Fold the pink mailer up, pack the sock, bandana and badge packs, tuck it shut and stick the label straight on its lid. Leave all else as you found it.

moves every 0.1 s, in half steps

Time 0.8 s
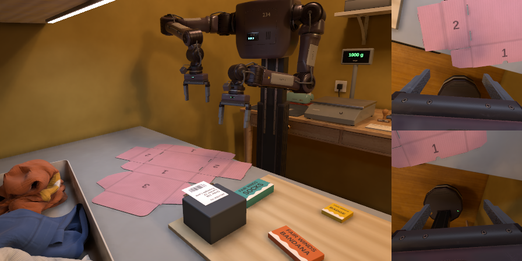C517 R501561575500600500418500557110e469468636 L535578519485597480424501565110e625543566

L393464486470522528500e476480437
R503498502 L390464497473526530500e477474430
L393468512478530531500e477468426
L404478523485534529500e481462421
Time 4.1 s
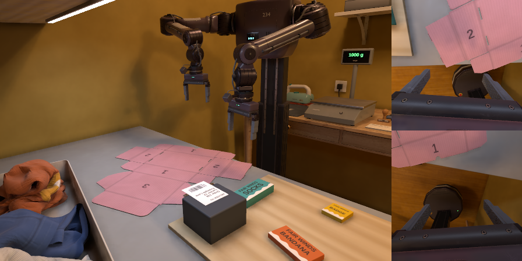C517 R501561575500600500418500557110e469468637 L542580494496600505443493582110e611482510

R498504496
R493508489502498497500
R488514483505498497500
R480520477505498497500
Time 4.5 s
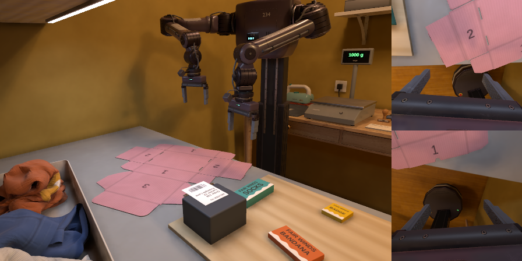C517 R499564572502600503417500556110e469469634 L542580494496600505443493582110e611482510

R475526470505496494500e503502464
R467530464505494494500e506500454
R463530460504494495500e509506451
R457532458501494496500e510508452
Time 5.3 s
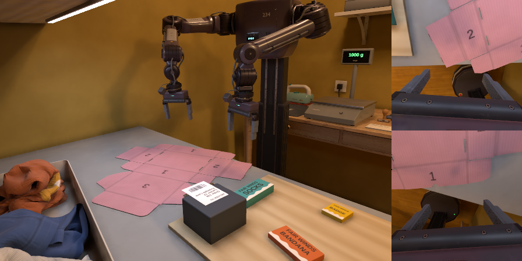C517 R478578552509599505411506546110e474472615 L542579493496600505443493582110e611482510

R448514453494490501500
R451510456493490502500
R456504459492490504500
R462500464492490504500
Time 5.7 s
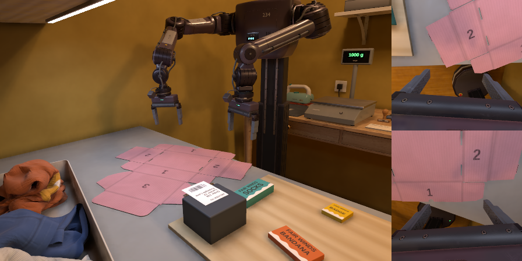C517 R467580542508600501408507538110e478474607 L542580493496600505443493582110e611482510

R468498472493492502500
R478498480495494503500
R487498487496496502500
R497496495
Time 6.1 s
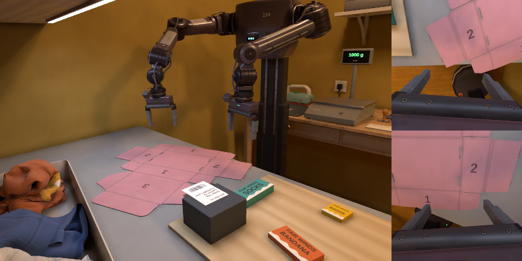C517 R462580538507600498406508534110e481475603 L542580494496600505443493582110e611482510

R499496502499500502500
hold
hold
R503498502
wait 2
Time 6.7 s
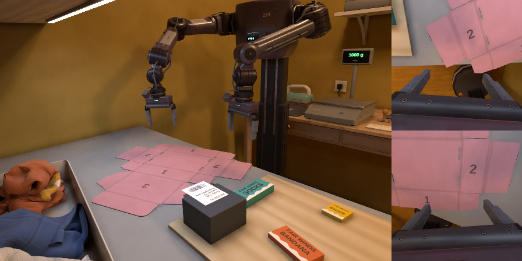C517 R462580538507600498406507534110e481475603 L542580494496600505443493582110e611482510

R506496505
hold
hold
hold
B501499500
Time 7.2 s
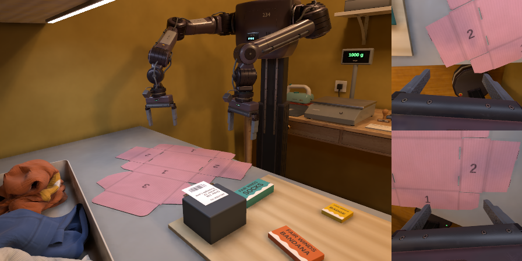C517 R462580538507600497406507534110e480475603 L542580494496600505443493582110e611482510

B506497501
B514494503
B522490505
L497502498501500498500 B529487506
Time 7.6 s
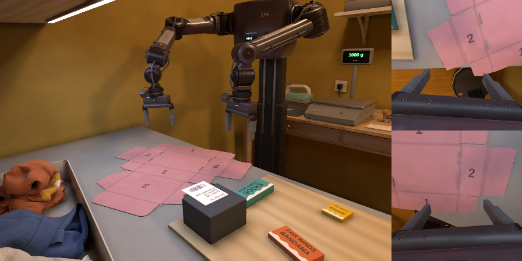C517 R459579534506600497406507533110e476475599 L539579490495600505442493581110e606482507

B534484507
B538483507
B539482507
B538482508
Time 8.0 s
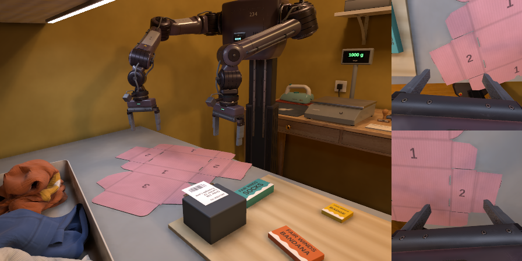C517 R444580521507600498405507531110e461475587 L525580479496600506440493580110e593482498

B536483508
B533485507
B528488505
B521490504
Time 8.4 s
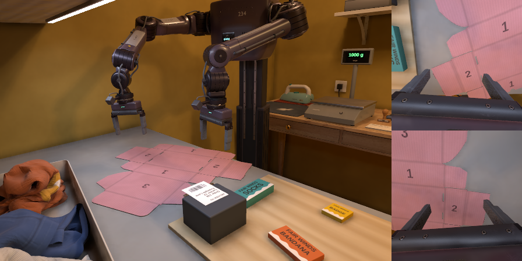C517 R434580510507600498405507529110e447475576 L515580470496600506439493579110e582482489

B514494503
hold
hold
hold
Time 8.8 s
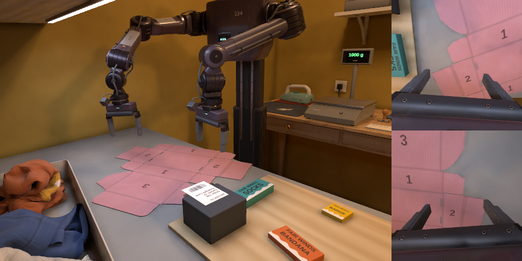C517 R430580506507600498404507528110e444475573 L512580467496600506438493578110e580482487

hold
hold
hold
hold
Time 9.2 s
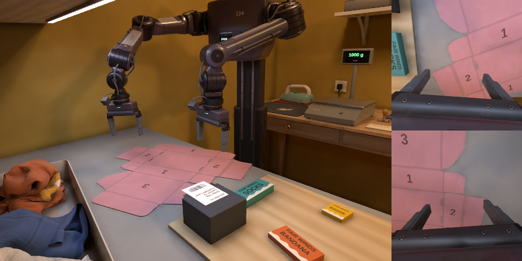C517 R430580507507600498404507528110e444475573 L512580467496600506438493578110e580482487

hold
hold
L505498504
R503502502500500500460 L503502502500500500460
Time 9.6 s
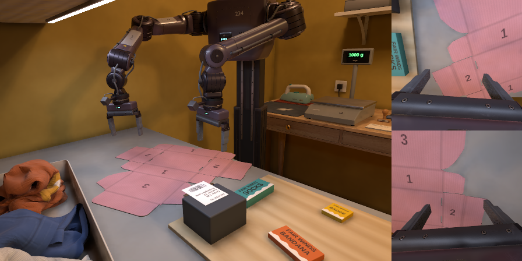C517 R430580507507600498404507528110e444475573 L512580467496600506438493578110e580482487

R500532500500500500460 L500532500500500500460
R500566497500500500460 L498566499500500500460
R498582496500500500460 L498582499
R498582496499500502460 L500582497499498502460
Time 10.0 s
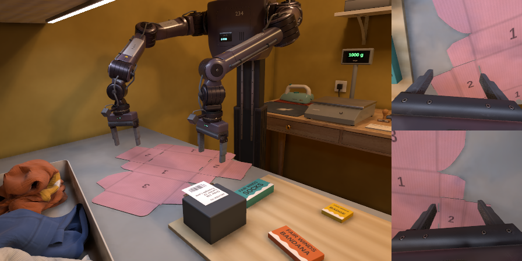C517 R429592506507600498404507529078e449484568 L511592466496600506438493578090e575489490

R501574498499498502466 L501574498499498502460
R500564503 L502564501499500502469
R500552503e573568469 L503552502
R503540502e561558482 L503542502
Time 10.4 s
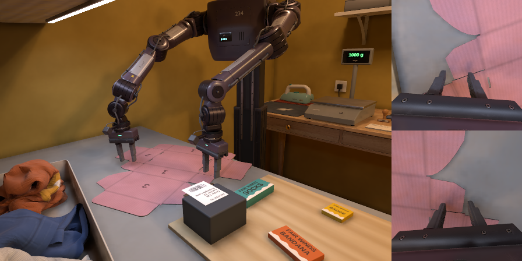C517 R429608505507600498404507528044e462499562 L511608466496600506438493578045e568498497

R506518502e537536492 L503522502
hold
hold
hold
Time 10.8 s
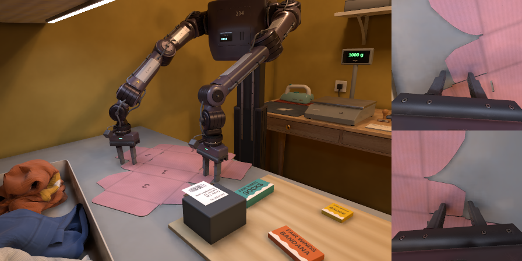C517 R429610505506600498404506528044e467503561 L511610466495600505438493578045e565500500

R510502503 L498502506
R514500501 L493500509
R517498501 L491498511
R517496501 L491498511
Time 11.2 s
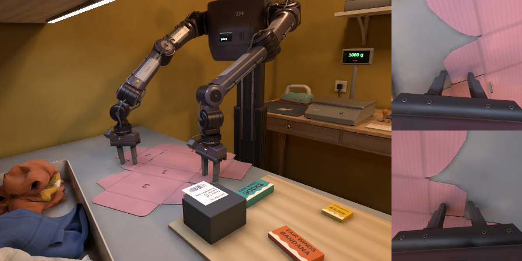C517 R429610504505600498404506528045e466502560 L510610466496600505437494578045e564501500

R516490502 L497490507
R512478504 L498478509
R514460501498500496500 L494460511
R520448501498500493500 L487448513503502505500
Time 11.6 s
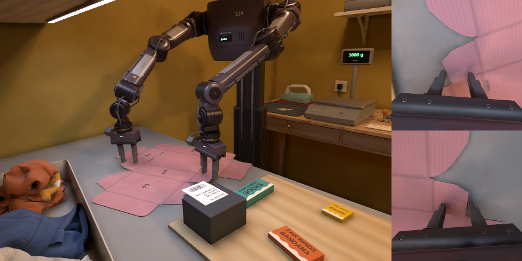C517 R430606503506600498404506528045e460496562 L509606466496600505437494578045e567498497

R531446497496500492500 L481446518505500509500
R537448492493500492500 L474448520506500512500
R540454488492498491500 L468456523506502512500e503478490
R533468491490498490500 L475470518506502512500
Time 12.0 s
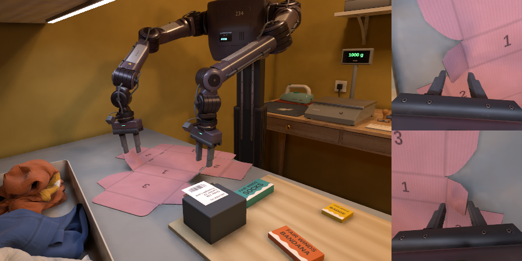C517 R436595501511599494405512528045e451488567 L504596469490599507438488577045e571492493

R491494511489500488500 L514496498507500513500
R452522531489502488500 L554524477507498513500
R460548524493502492500 L548550482
R491560508 L518562497502500504500
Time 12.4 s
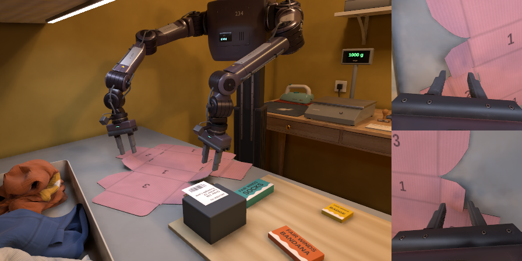C517 R430600505518598487406521528044e449492571 L510600466482598511438480576045e580495490

R504540501 L503542502
R502510504
hold
hold
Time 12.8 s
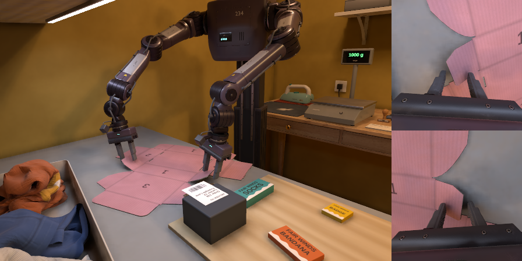C517 R430606504518598487406521528044e454497568 L510606466481598512439479576045e578498492

hold
hold
hold
R505496507
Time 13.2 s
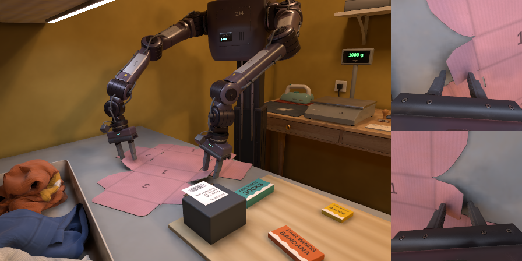C517 R430606504518598487406521528044e454497568 L510606466481598512439479576045e578498492

hold
hold
L503498502
hold
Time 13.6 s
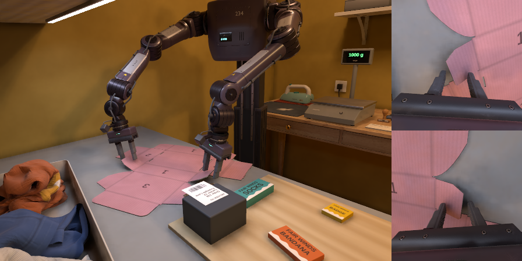C517 R430606505518598487406521528044e453496569 L510606466481598512439479576045e578498492

R512494502 L498498506
R521490499 L491494508500502500500
R528478494 L483480512
R530460491497500498500 L475460516500500503500
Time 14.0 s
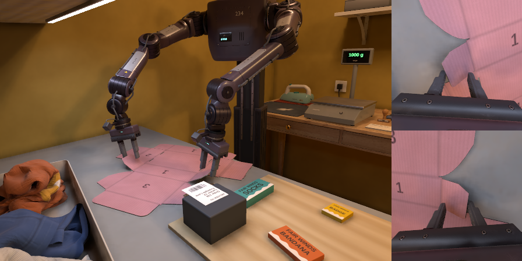C517 R434602503518598487406521528045e451494570 L507603467481598512439479577045e576498493

R541452487494500495495 L464452523502500507495
R548454482494502495500 L457452525503498510500
R553464478493502492489 L453462527504498511489
R554476474490502490500 L452478525507498513500
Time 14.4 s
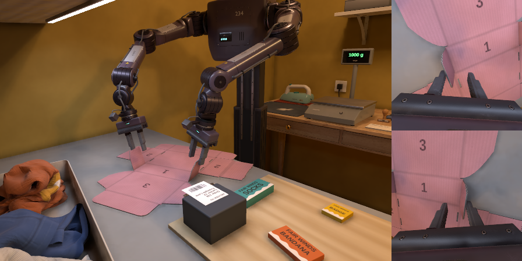C517 R444594498522596481408527528034e446489575 L496594473474596514440473575043e577495491

R553492476489502488492 L452494525507498513485e470506515
R547508479490502490500 L456510523504500511500e465510521
R543522481 L458520523503500510500e458518528
R542530482497500498500 L464532523
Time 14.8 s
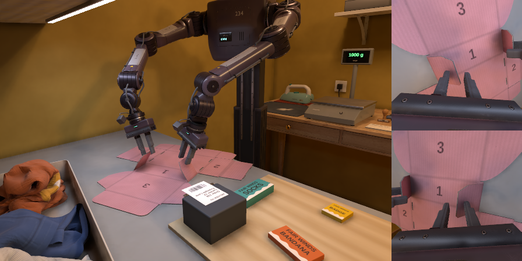C517 R454597493528593476410534527030e447493575 L486598477467593517442466574030e571497495

R537536486 L471536518
R526538490 L479538514
R517532495 L488532508
R511524499 L497524507
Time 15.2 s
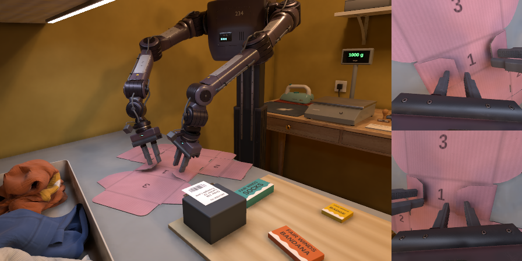C517 R458605490528593475410534527030e453498571 L481606479467593517442466574029e559502505

R507516501 L501512506
hold
R508484499e495488496 L504486508
R512446497e474464507 L497448510
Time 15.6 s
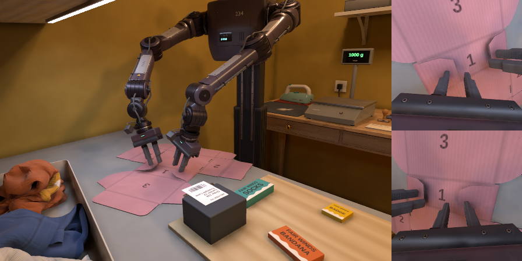C517 R459603490528593475410534527030e453498570 L480604480467593517442466574030e558502506

R512418504502498501515 L503418512500500500515
R506418531502494504500 L524416522497500498500
R501440560502490507500 L549438534495500496500
R493470586503488510500 L573468543493502492500e576482463
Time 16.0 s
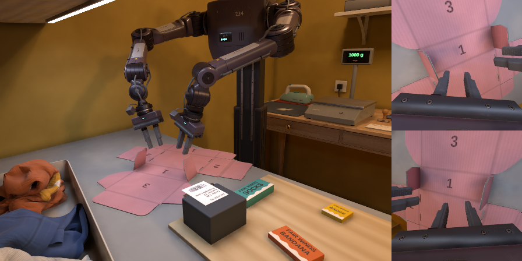C517 R459588498525594478407530522041e443488579 L487589485469594514441470575037e574496493

R487492600506484512500 L587490549493502489500
R486504604508484512500 L591504552494502488500
R490510605510486510500 L592512555494502488500
R495516606510488510500e481486549 L589516556496502486500
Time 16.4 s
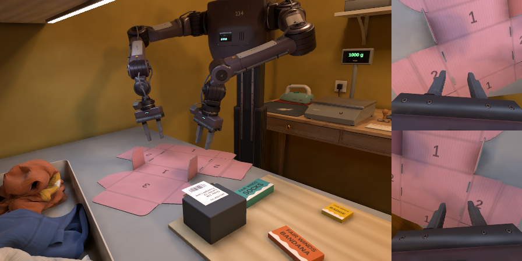C517 R456590522518597486403520513045e435484594 L507590496478597509439480577045e590496488

R496518604510490510500 L587518557497502485500
R497518603510490510500 L586520559498502486500e532504498
R496520604511490509500 L586522559498502486500e528504500
R497520603511490509500 L585520557496502486500e526508503
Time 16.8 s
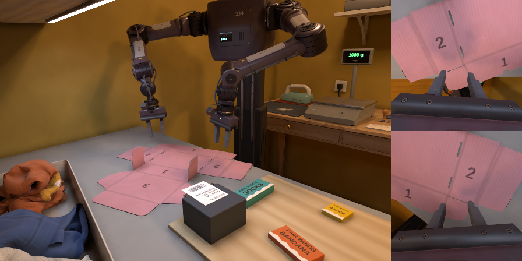C517 R455594545512599494401512507045e432482606 L526595509489599507438488578045e599497487

R498528593510490510500 L577528551497500488500e522514505
R498546567507494508500 L558548536497500490500e508522509
R500550538505496504500 L535552520499502494500
R500530516 L515530510
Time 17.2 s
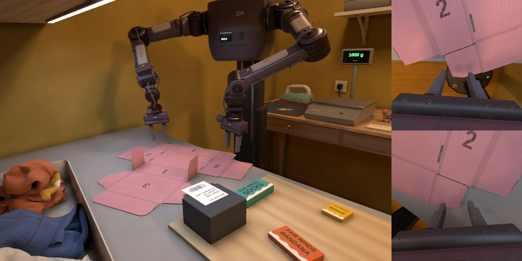C517 R454604558507600500400507502045e432484611 L537604516495600505438493578045e602501489

R500508503502500501500
hold
L502498501
R503496502
